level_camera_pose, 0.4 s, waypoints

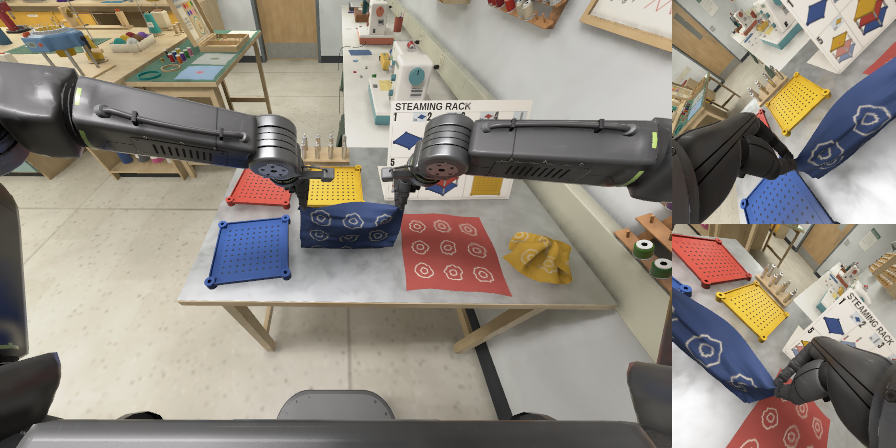R 140 375 374, 1 99 -12, -5 12 99, 0, tips 8 32 105, 14 42 105, 5 38 53, -8 36 47, -18 35 43. L -72 376 374, 0 99 -12, -6 -12 -99, 0, tips 13 -33 105, 14 -44 106, 5 -38 52, -9 -36 47, -18 -35 43. Base. Head 0 50. Camera 566, 0 77 64, 100 0 0
R535594343501599488495512599000t500500500i500500500m500500500r500500500l500500500 L482594344500599488494488401000t500500500i500500500m500500500r500500500l500500500 B500500500 E500500

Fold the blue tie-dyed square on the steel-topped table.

R535602336501599484495516599000t506516495i503487494r500500499l501499501 L482602336500599484495484401000t501486494i503514494l501501501
